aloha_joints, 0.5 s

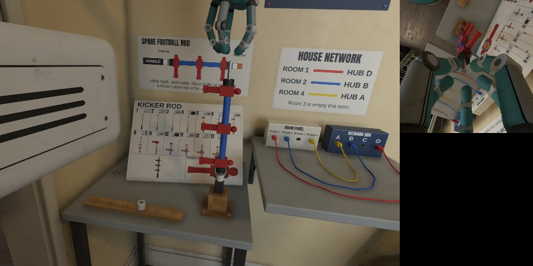R joints 15 18 100 3 62 -1, 570 -123 456, 1 5 -100, 96 -26 0, 35, tips 0 -25 146, 22 -7 146, 15 19 146, -16 22 146, -27 -9 146. Torso joints 813. Base. Camera 15 -215 422, 92 25 -31, 28 -96 5
[0.262, 0.318, 1.743, 0.057, 1.080, -0.023, 0.22, 0.000, -0.025, 0.146, 0.022, -0.007, 0.146, 0.015, 0.019, 0.146, -0.016, 0.022, 0.146, -0.027, -0.009, 0.146, 0.813, 0.000, 0.000, 0.000]

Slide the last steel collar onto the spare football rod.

[0.097, 0.308, 1.805, 0.041, 1.023, 0.018, 0.24, 0.000, -0.026, 0.146, 0.025, -0.009, 0.147, 0.017, 0.023, 0.146, -0.016, 0.022, 0.146, -0.026, -0.008, 0.147, 0.813, 0.000, 0.000, 0.000]
